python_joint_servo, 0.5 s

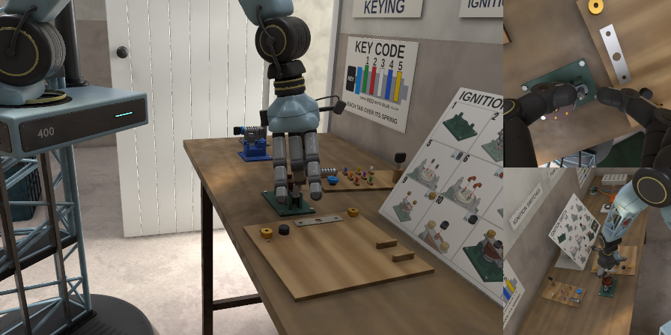R joints -39 29 -21 124 26 19 67, 607 197 76, 20 4 -98, 34 -94 3, 22, tips 0 -24 158, 30 124 158, 0 21 160, -30 122 159. Torso joints 469. Camera 887 -555 376, -44 83 -33, 88 48 3
arm.servo_j([-0.681, 0.510, -0.375, 2.163, 0.458, 0.330, 1.171])
arm.gripper.move(0.022)
arm.move_thumb(0.000, -0.024, 0.158)
arm.move_index(0.030, 0.124, 0.158)
arm.move_middle(0.000, 0.021, 0.160)
arm.move_ring(-0.030, 0.122, 0.159)
torso.move(0.469)

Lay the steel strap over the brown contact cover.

arm.servo_j([-0.524, 0.612, -0.293, 1.987, 0.325, 0.539, 0.891])
arm.move_thumb(0.000, -0.023, 0.158)
arm.move_ring(-0.030, 0.126, 0.156)
